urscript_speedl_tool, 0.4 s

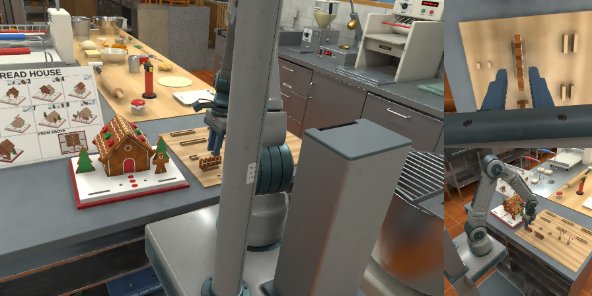R 13 522 995, -12 99 -7, -50 0 86, 26. Base. Camera 603, 4 46 89, 100 -8 0

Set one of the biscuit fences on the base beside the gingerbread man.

speedl(in_tool([0.002, 0.005, 0.083, 0.00, 0.00, 0.00]), a=5)
rq_move(194)
set_base([0.000, 0.000, 0.000])
